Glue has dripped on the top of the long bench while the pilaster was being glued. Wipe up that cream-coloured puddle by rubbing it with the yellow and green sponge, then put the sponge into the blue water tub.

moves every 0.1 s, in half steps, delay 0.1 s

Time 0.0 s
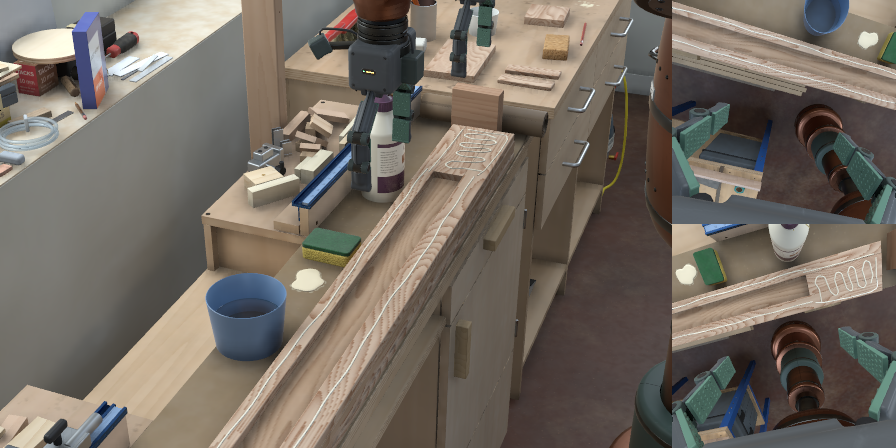C530 R556688710500600500539500592138e615621775 L513672582500600499538500592138e594594547

hold
L502500500
L503498495500498500500
L503498485500496502500
L504498474500494502500
L508500465500492502500
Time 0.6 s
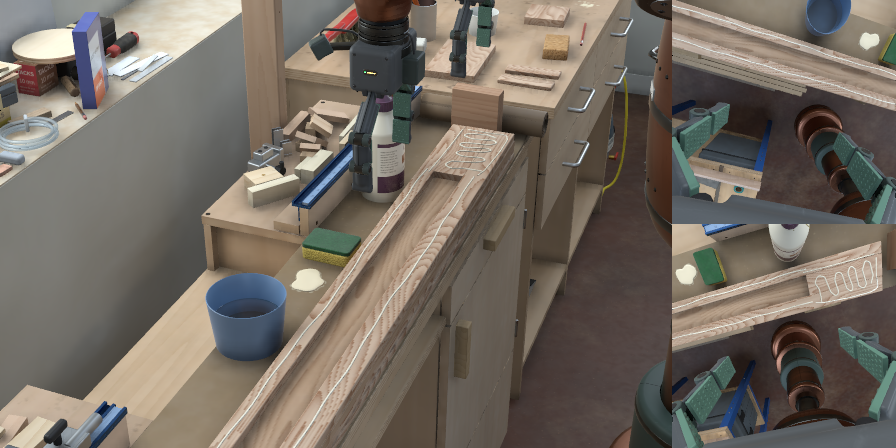C530 R556688710500600500539500592138e615621774 L513672581500600500537501593138e595594546

L512504456502488501500
L513508452502486501500e524530455
L516514447504484501500e525538451
L517522451504484501500e525546449
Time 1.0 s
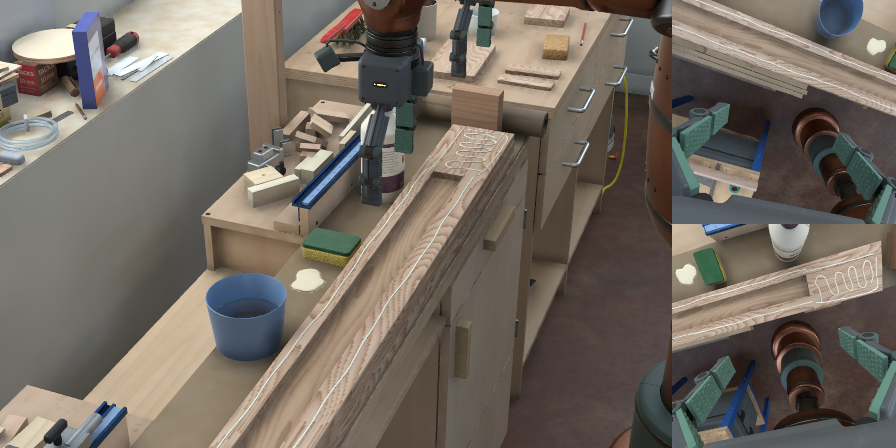C530 R556688710500600500539500592138e615621775 L515672573498600501530500595138e598598539

L519532457506484501500e522562444
L519542467506486499500e516570447
L516552480508488498500e509582451
L514560497507490496500e500592457
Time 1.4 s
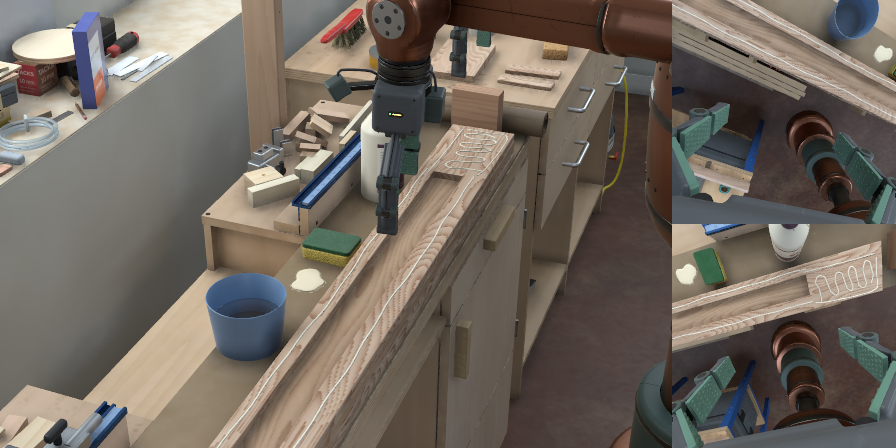C530 R556688710500600500539500592138e615621775 L518678566498600505521496598138e602609529

L510566516509492496500e488598466
L507570537509496496500e479606474
L504570559509500496500e470610485
L500566580508504498500e455606500
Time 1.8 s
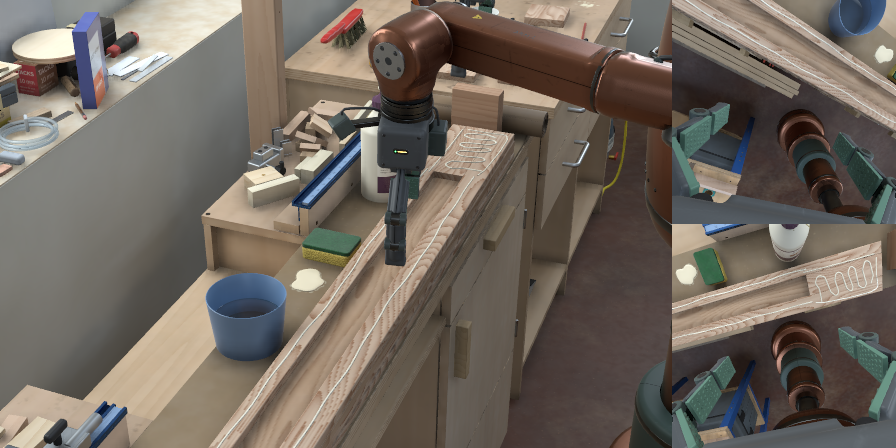C530 R556688710500600500539500592138e615621775 L519690568500599510517490598138e601625523

L494560598506506499500e449600512
Re500500500 L494552612506510501500e440596526
L494542623504512501500
L495532628505514503500
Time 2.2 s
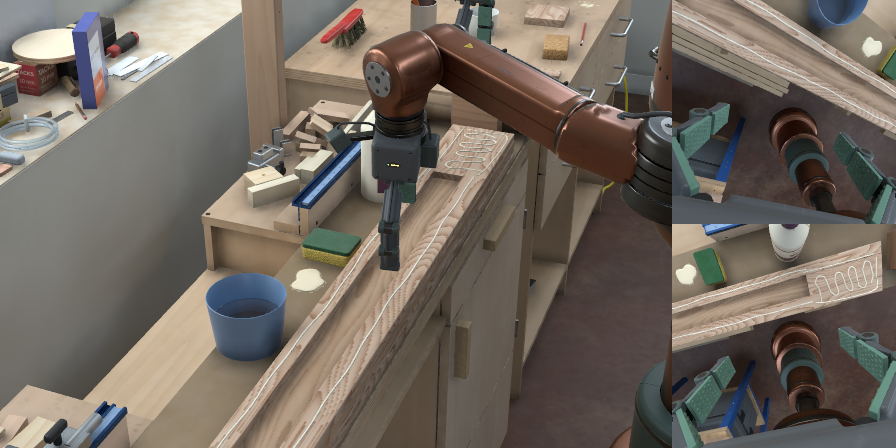C530 R556688710500600500539500592138e615621774 L519700585501599514520486597138e592644524

L498522630503516505500
L501514627503516505500
L504506620501516506500
L505500610501516506500
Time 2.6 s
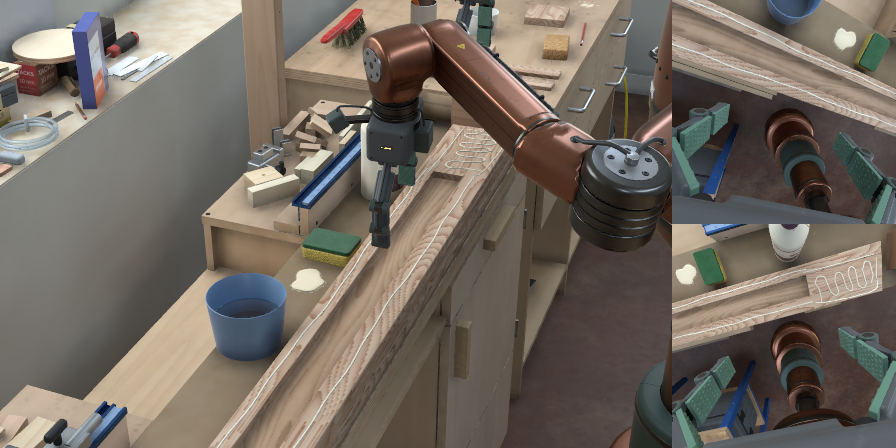C530 R556688710500600500539500592138e615621774 L518705607501599515530485594138e580657533

L505496600500514508500e451520553
L507494583500512508500
L507492566501510506500
L507492548501508504500
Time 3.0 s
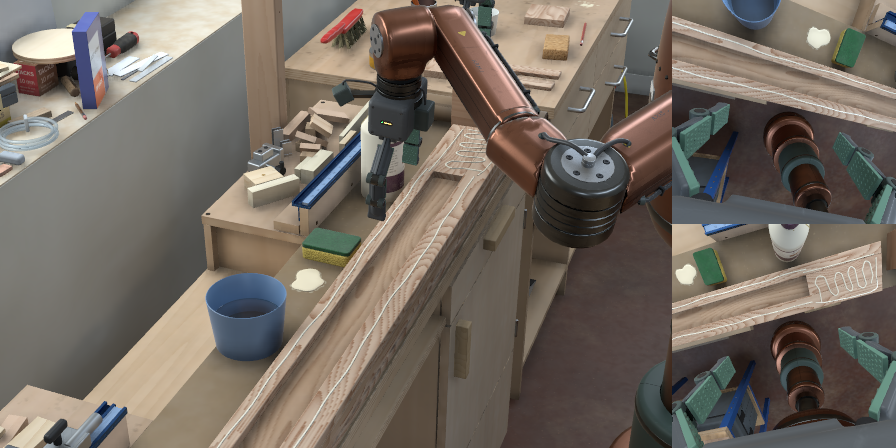C530 R556688710500600500539500592138e615621774 L519704624498599515538487592138e571662543

R502498500 L503494530
hold
hold
L502500500
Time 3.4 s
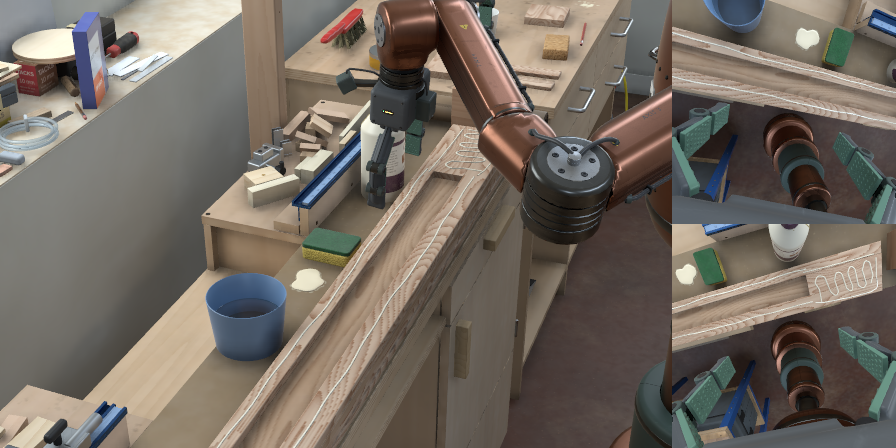C530 R556688710500600500539500592138e615621774 L519703629497599515541488591138e567663547

hold
hold
L496504511500500500460
L489508525500500500460
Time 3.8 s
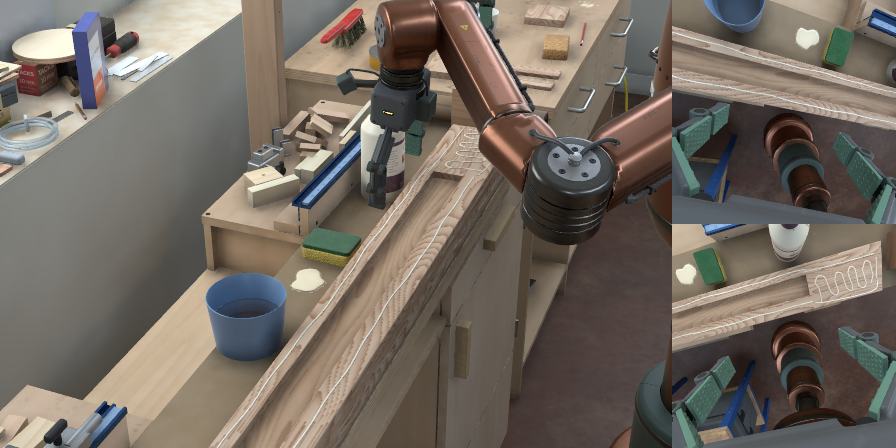C530 R556688710500600500539500592138e615621774 L520703629497599515541488591138e568663547

L478518548498500500460
L469526567496500501460
L461532587496500499462
L455536599494500499500
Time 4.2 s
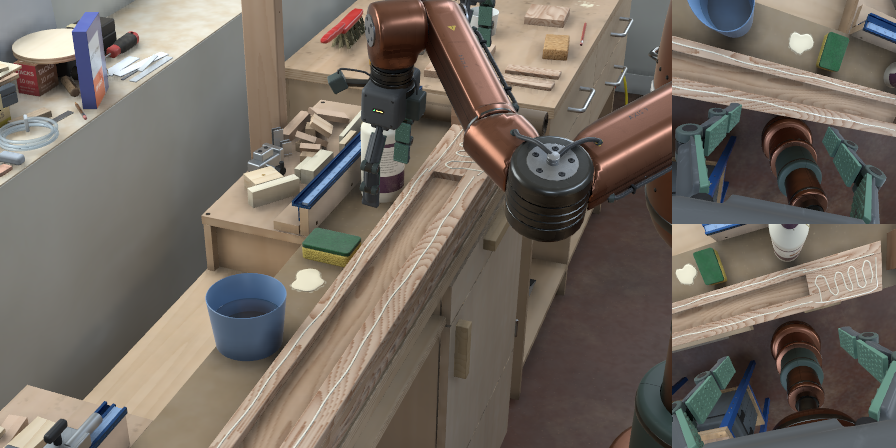C530 R556688710500600500539500592138e615621775 L515707638497599514541489591110e563666553

L453538606492500500500
L453540606492500500500
L453542606492500500500
L453544606490500500500
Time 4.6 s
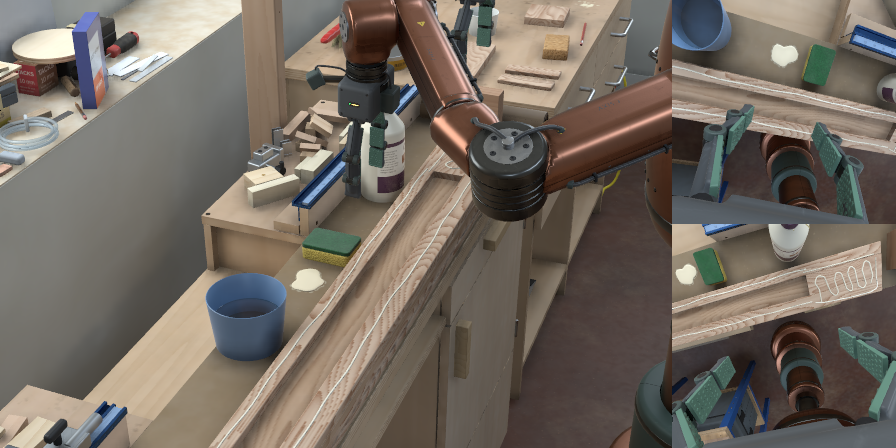C530 R556688710500600500539500592138e615621774 L507714656499600509540492591086e554670573

L452550604490500500500
L454558599492500500500
L458570592494500499500
L464580582494500501500
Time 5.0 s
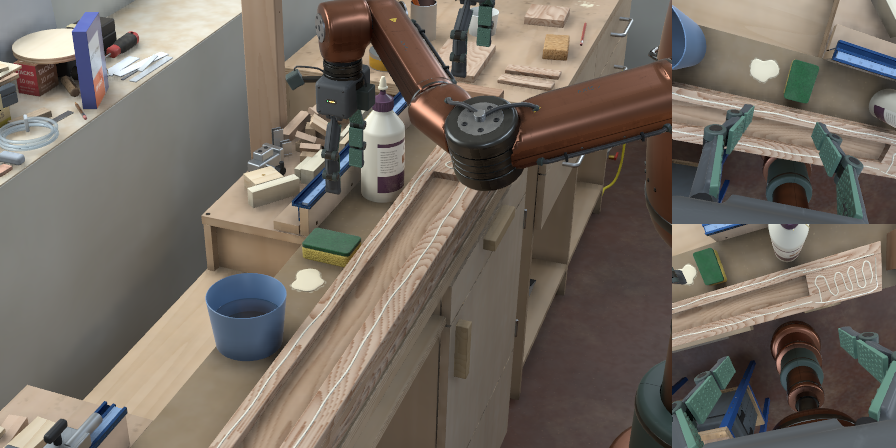C530 R556688710500600500539500592138e615621774 L498725675501600502540497591086e549672602

L471586562
L480584544497500503500
L487570524
L495552512
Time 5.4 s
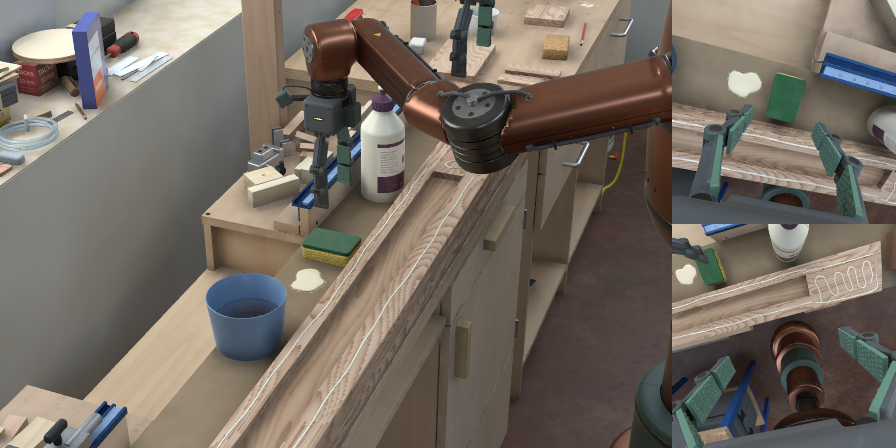C530 R556688710500600500539500592138e615621774 L494737684501600500540500591086e550674614

L499530502
L500514500
hold
hold
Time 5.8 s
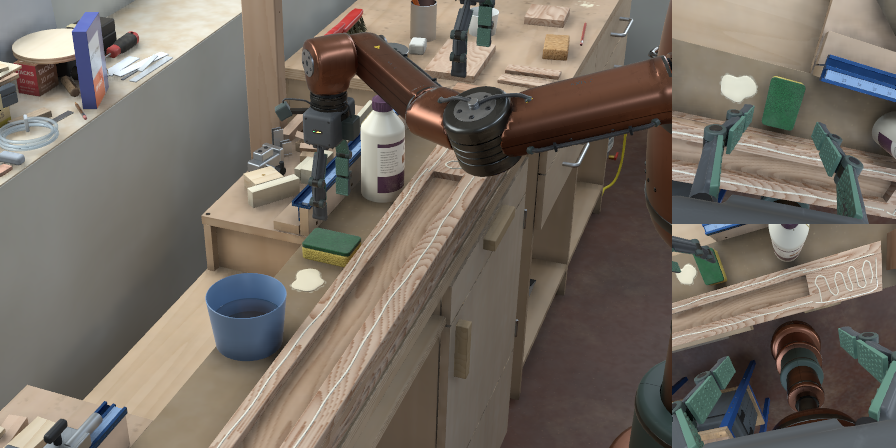C530 R556688710500600500539500592138e615621774 L493743685500600500541500591086e551677617

L500514500
L500530500
L500554500500498500500
L500570502
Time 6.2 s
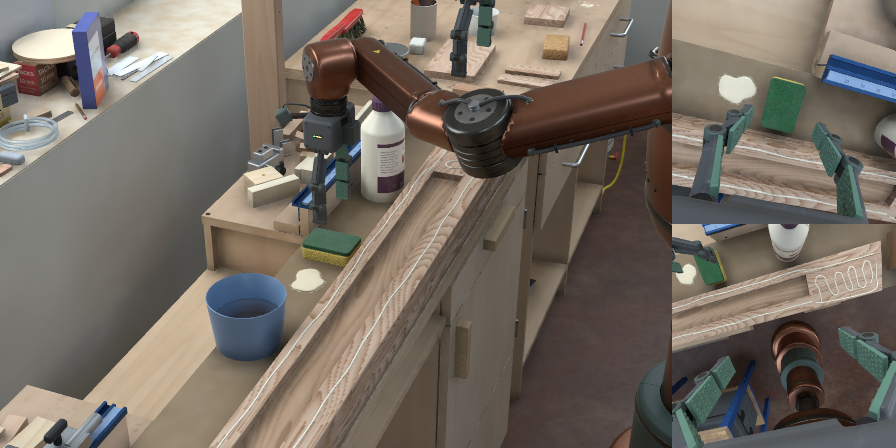C530 R556688710500600500539500592138e615621775 L493747685500600500540500592086e552679618

L500572500
L498564500
L500552500
L500540500
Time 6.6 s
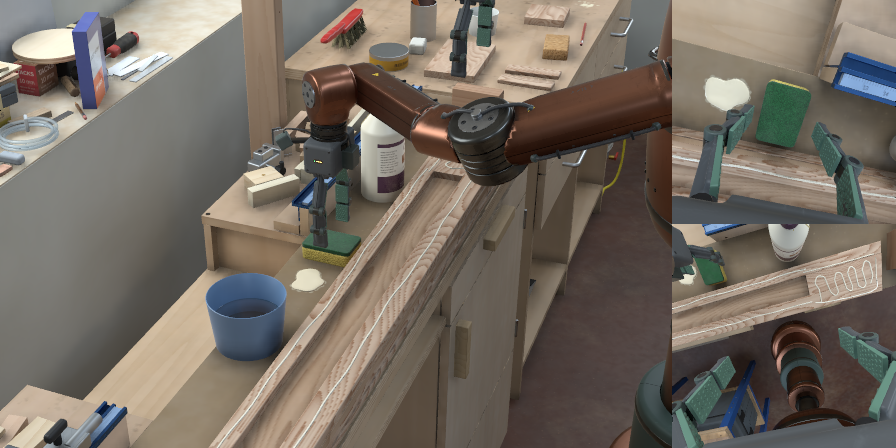C530 R556688710500600500539500592138e615621775 L493759685500600500540500592086e554684621

L500524500
hold
L500502500
hold
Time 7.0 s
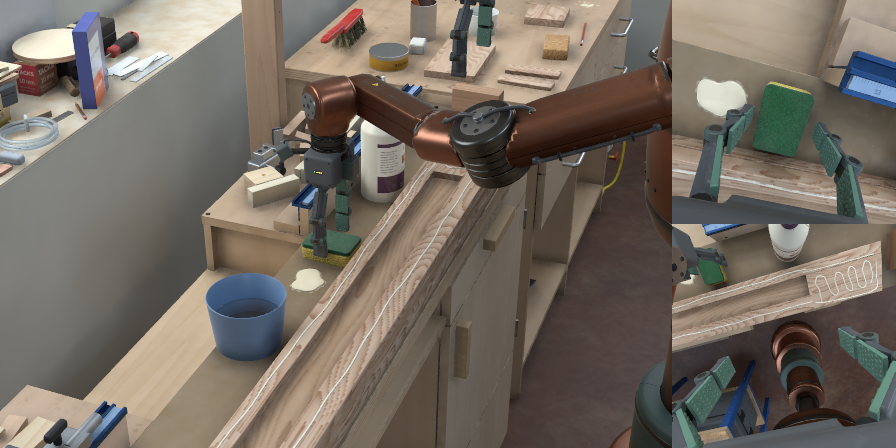C530 R556688710500600500539500592138e615621775 L493762685500600500540500592086e555685622

hold
L500500500500500500461
hold
hold
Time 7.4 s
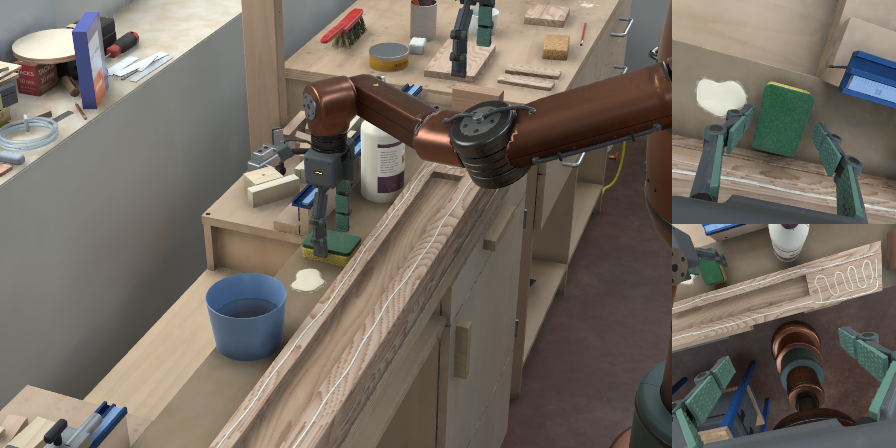C530 R556688710500600500539500592138e615621775 L493762685500600500540500592083e555685622

hold
hold
hold
hold
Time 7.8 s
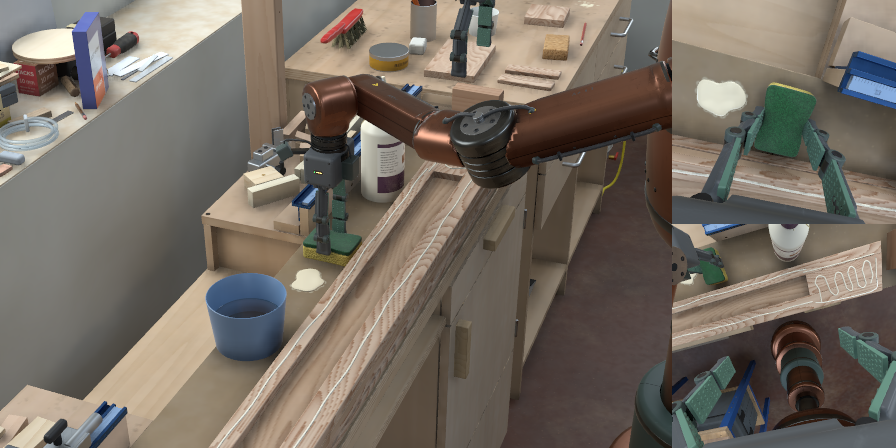C530 R556688710500600500539500592138e615621775 L493762685500600500540500592054e555685622

hold
hold
hold
L502498500
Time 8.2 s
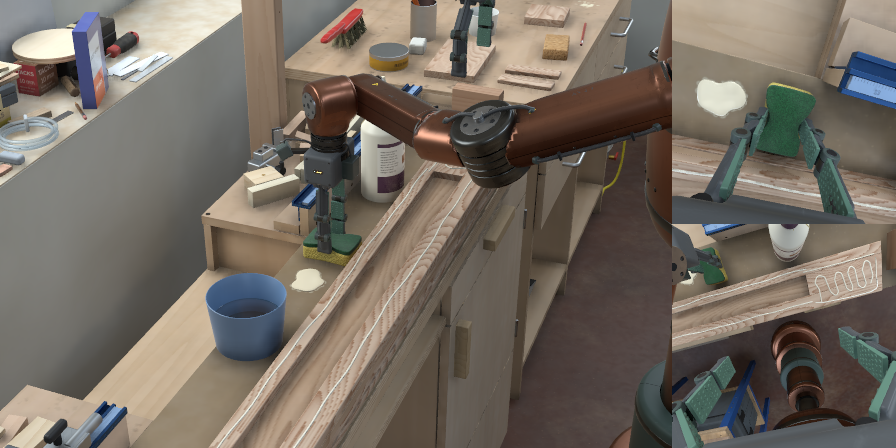C530 R556688710500600500539500592138e615621775 L493762685500600500540500592048e555685622

L502492500
L500484498500506500500e495488489
L499474496500518500500e490482486
L496466491500534500500
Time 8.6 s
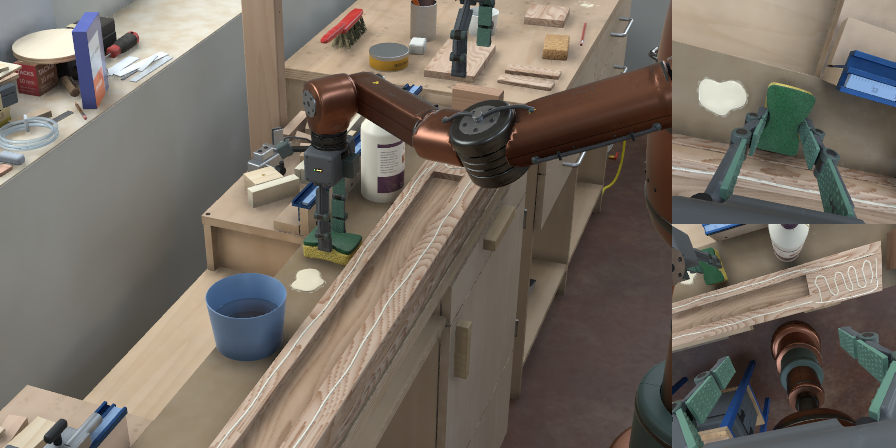C530 R556688710500600500539500592138e615621775 L493760685500600500541500591048e555684621

L494460483500554500500
L484464469500568500500
L479474456500576500500
L475486444500580500500
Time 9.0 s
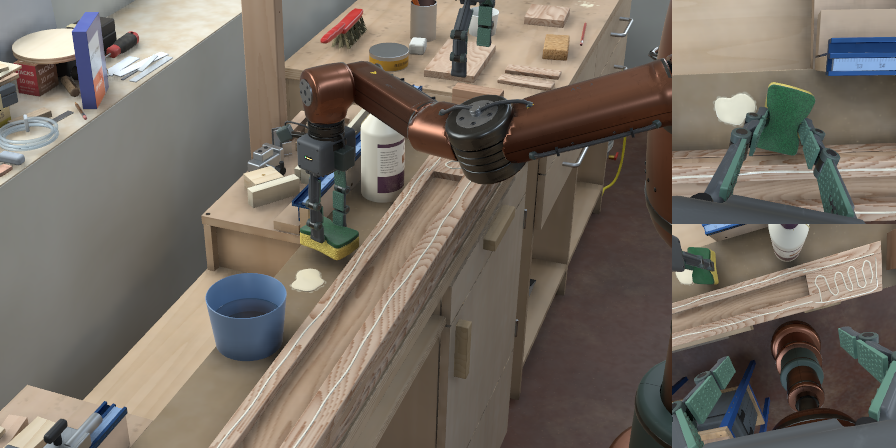C530 R556688710500600500539500592138e615621775 L491754680500600500573500569048e552680616

L473494439500582500500
L473498437500582500500
L471502437500582500500
L475510444500582500500
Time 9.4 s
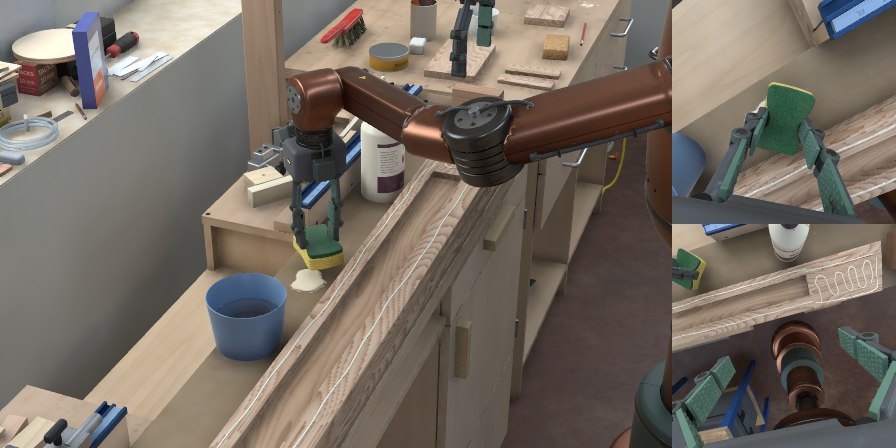C530 R556688710500600500539500592138e615621775 L486753671500600500595500532048e551678610

L479524456500582500500
L487534472500578500500e503500493
L494538485500570500500e502502501
L499534496500556502500
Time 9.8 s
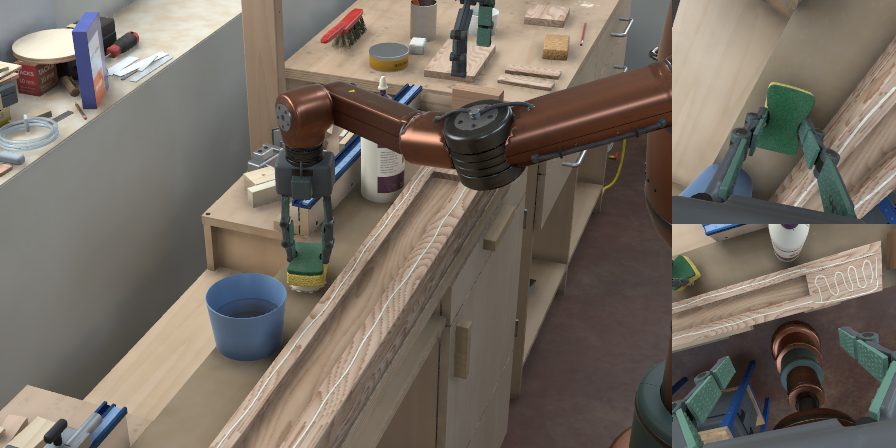C530 R556688710500600500539500592138e615621775 L483757664500600500599500484048e550677607

L500530500500538502500
L502524500500522500500
L500518500500510500500
L502516500
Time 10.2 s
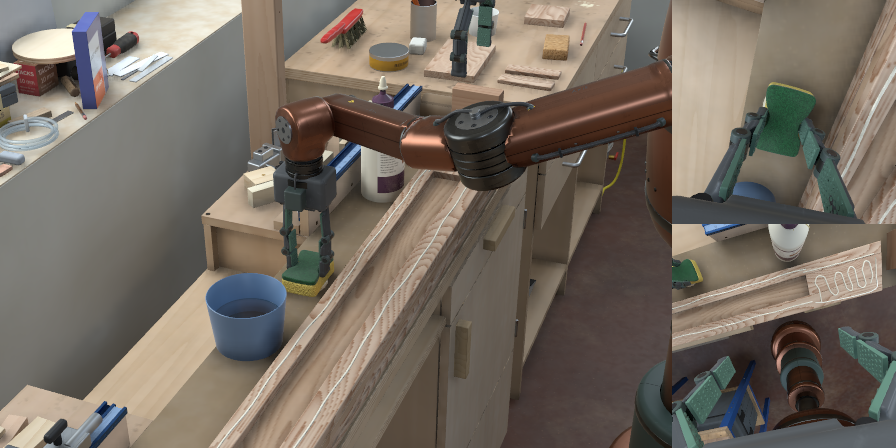C530 R556688710500600500539500592138e615621775 L483762663500600500593500462048e551678608

hold
hold
hold
hold
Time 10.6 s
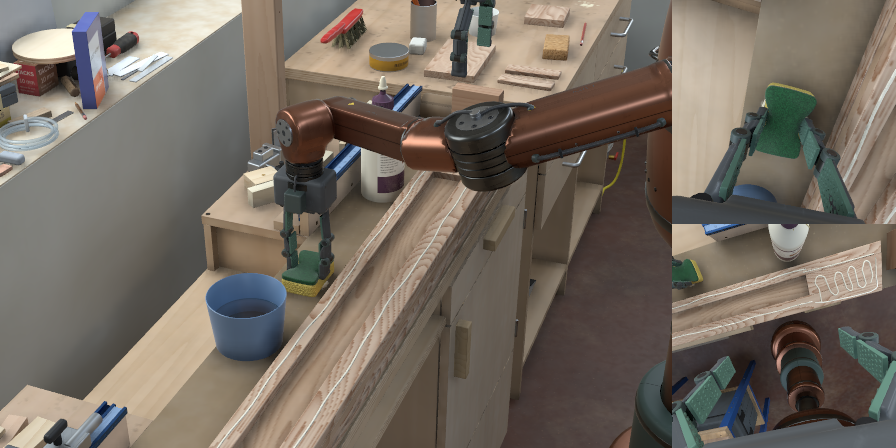C530 R556688710500600500539500592138e615621775 L483763663500600500592500461048e551679608

hold
L504506507
L508506515
L511506522
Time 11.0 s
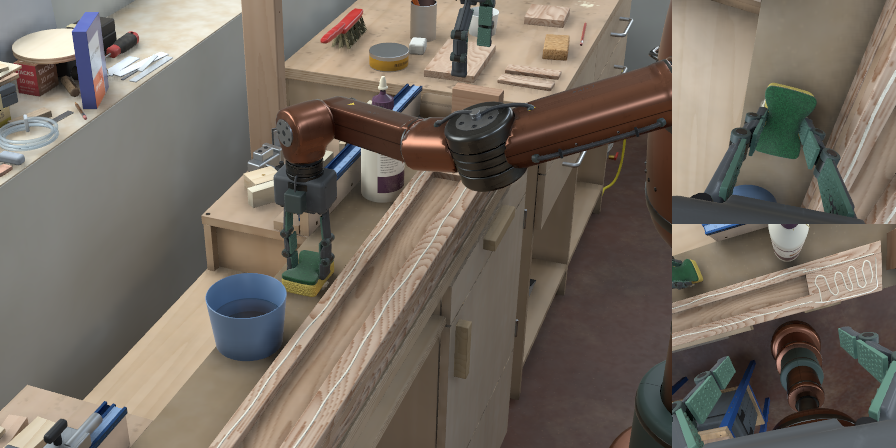C530 R556688710500600500539500592138e615621775 L483763664500600500592500461048e551679608

L511506522
L504504509
L497504488
L488504468
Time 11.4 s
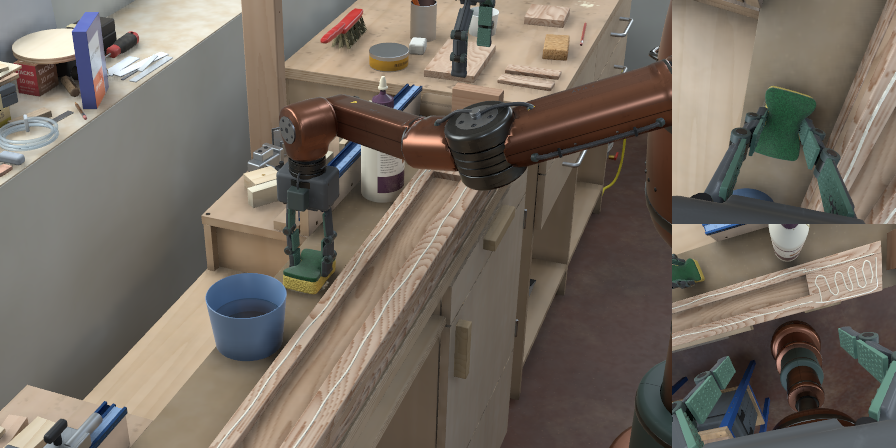C530 R556688710500600500539500592138e615621774 L484763666500600500592500461048e551679610

L485506454
L482506451
L486506456
L498506484
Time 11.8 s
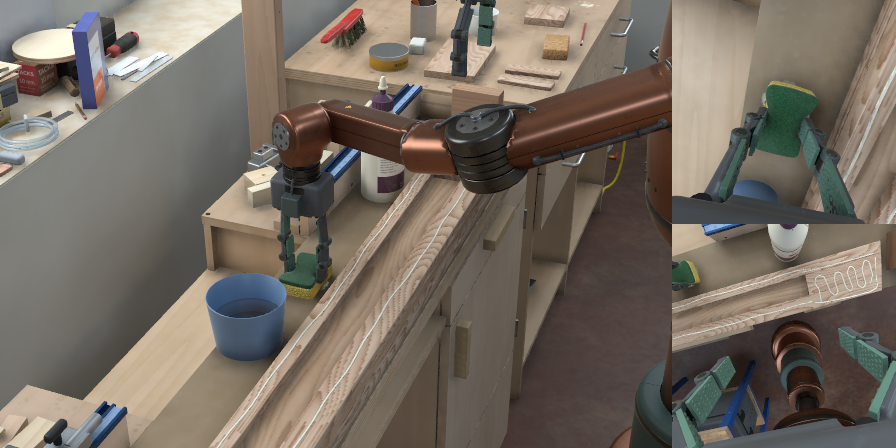C530 R557688710500600500539500592138e615621775 L481763660500600501592500461048e551679606

R500500500 L511506514
L523506544
L531506561
L534506566
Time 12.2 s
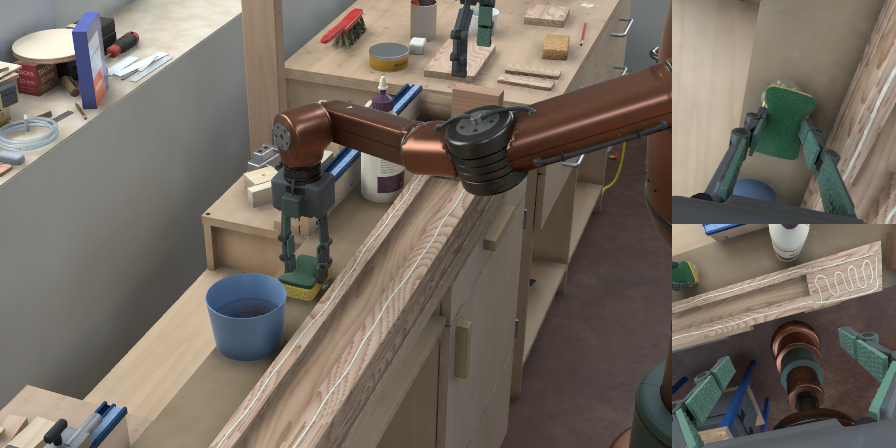C530 R556688710500600500539500592138e615621775 L483763662500600500592500461048e551679606

R500500502 L530506557
L513504522
L496504482e497496488
L481504445e495492468
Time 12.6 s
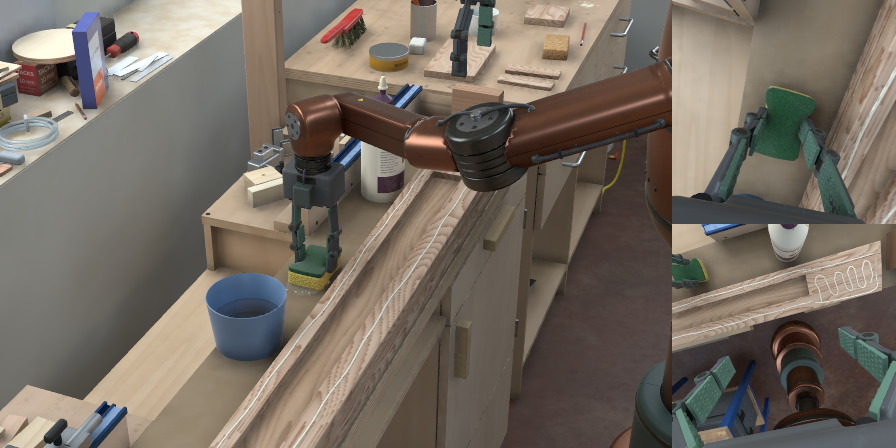C530 R556688710500600500539500592138e615621775 L486763669500600500592500461048e552680610

L474506424
L470506417
L476506432
L491506471
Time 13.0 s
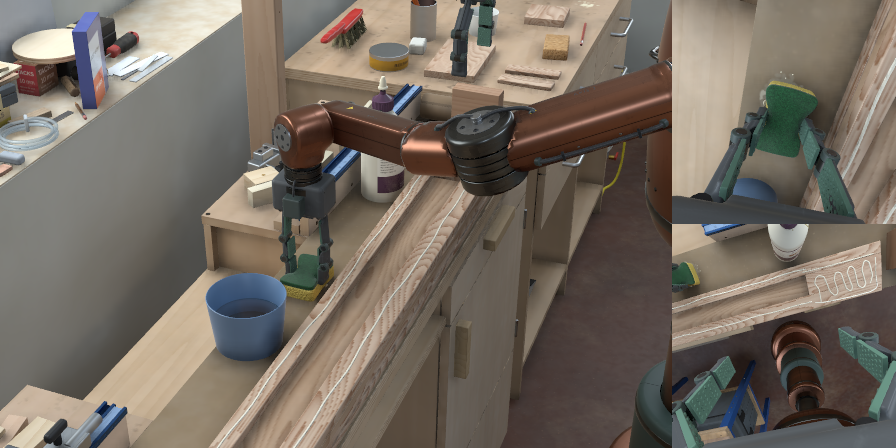C530 R557688710500600500539500592138e615621775 L482763658500600501592500461048e551679604

L509506510
R500500502 L519506539
L523502546
L519480537
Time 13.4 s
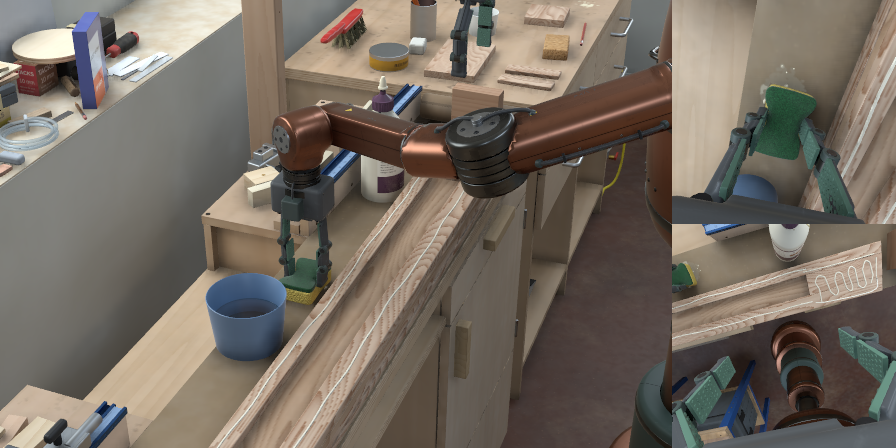C530 R556688710500600500539500592138e615621774 L482763659500600500592500461048e551679604

L511460522
R500500500 L504462509
L500482502
L502518500
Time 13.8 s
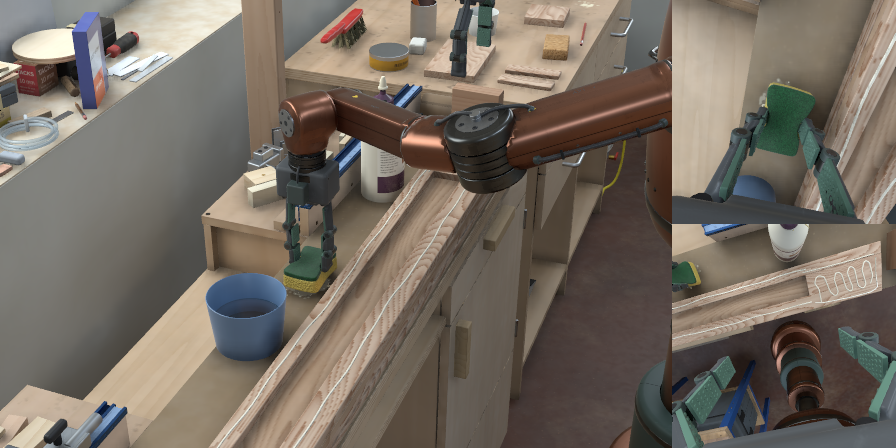C530 R556688710500600500539500592138e615621775 L484758663500600500592500461048e550677604

L503540503
R500500502 L509540520
L518522541
L523510554
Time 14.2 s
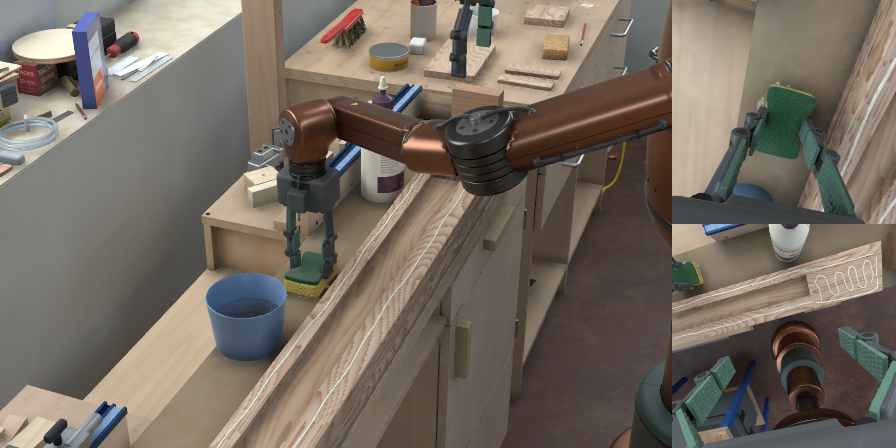C530 R556688710500600500539500592138e615621775 L485763665500600500592500462048e551680607

L523508554
L507506521
R500500500 L489506480
L471506439e496492472
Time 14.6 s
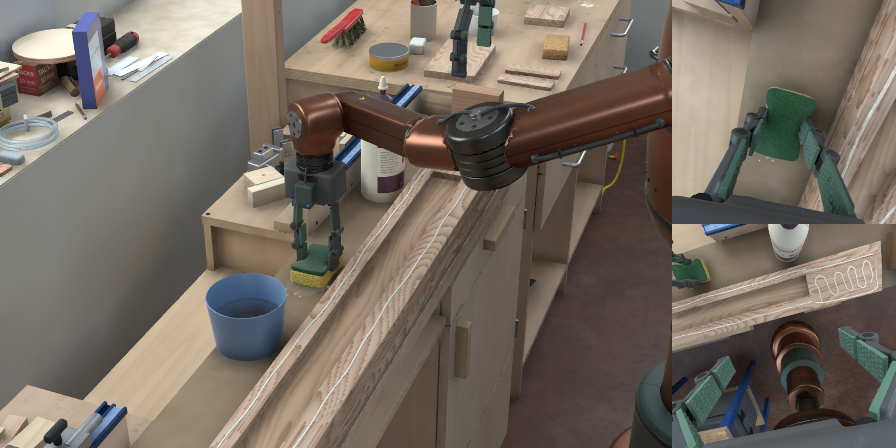C530 R556688710500600500539500592138e615621775 L487763670500600500592500461048e552680611

L461506415e495490462
L458506407e495490462
L463506422
R500500500 L484506469
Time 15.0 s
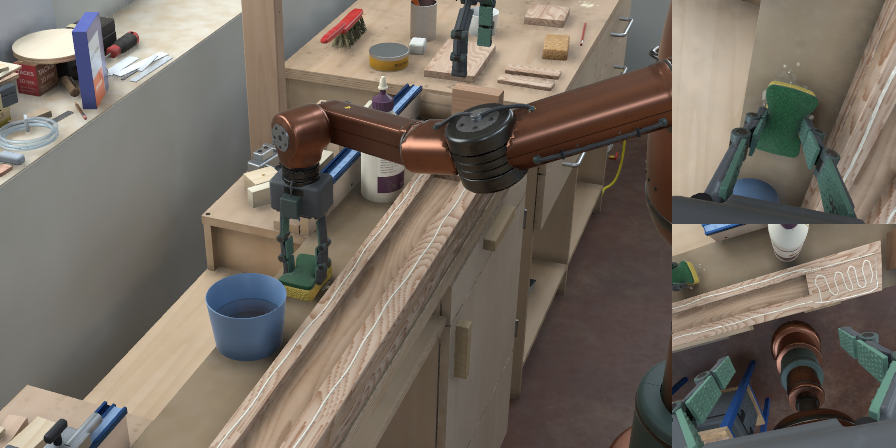C530 R556688710500600500539500592138e615621775 L480763657500600501592500461048e551678605

L507506519
L525506564
L536506590
L537504598
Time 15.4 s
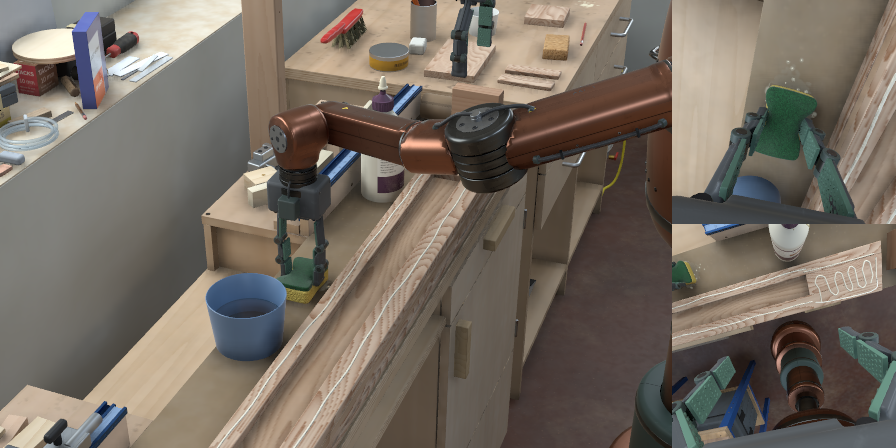C530 R556688710500600500539500592138e615621775 L481763661500600500592500462048e551678607

R500500502 L531504581
L510504535
L490506486
L479506456
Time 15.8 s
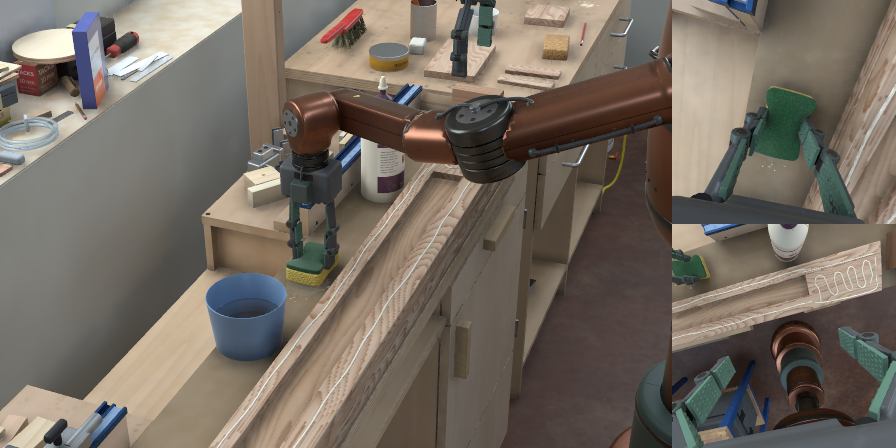C530 R557688710500600500539500592138e615621775 L485763671500600499592500461048e552679615

L475502446
L480482458
L488462474
L495460489
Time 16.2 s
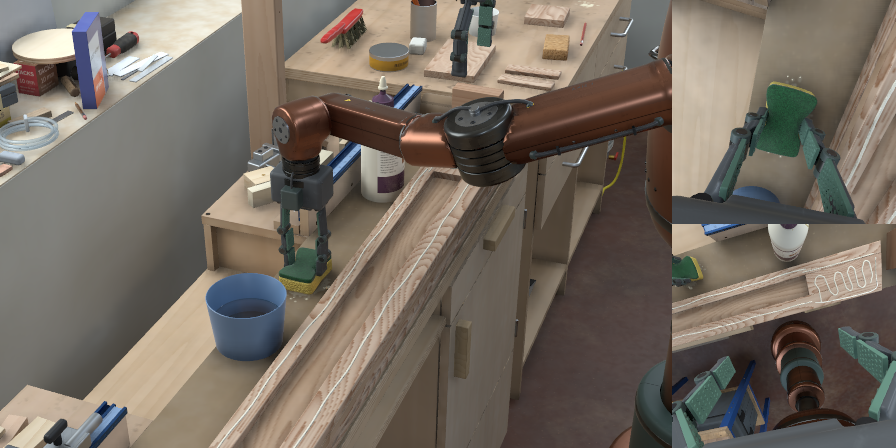C530 R556688710500600500539500592138e615621775 L481762665500600500592500461048e551679612

hold
L502500500
L502522501e500502508
L500534502
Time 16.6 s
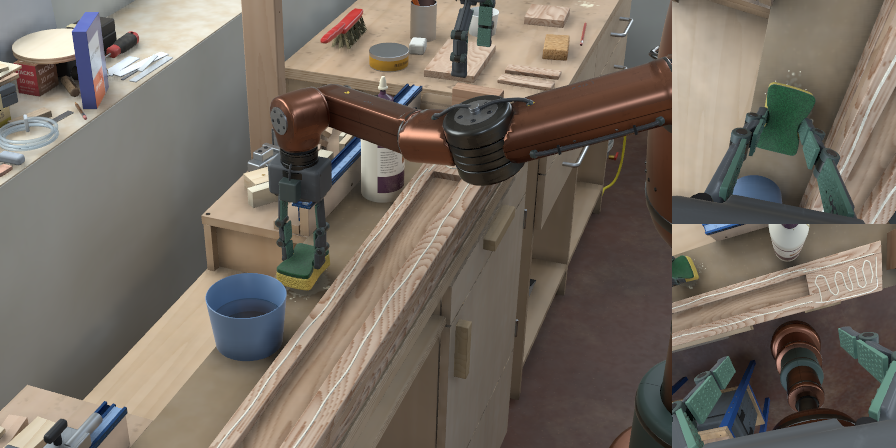C530 R556688710500600500539500592138e615621774 L481758664500600500592500461048e550677609

L500536500
L500524500
hold
L502510500
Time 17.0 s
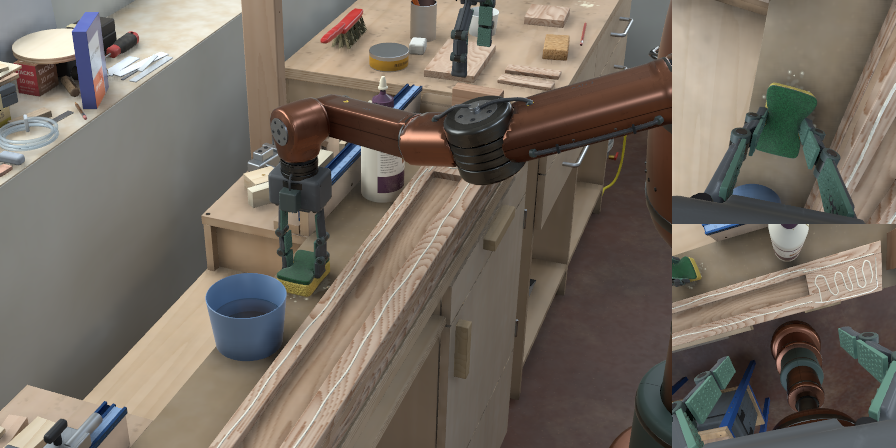C530 R557688710500600500539500592138e615621775 L481763664500600500592500461048e551678611

hold
hold
hold
hold
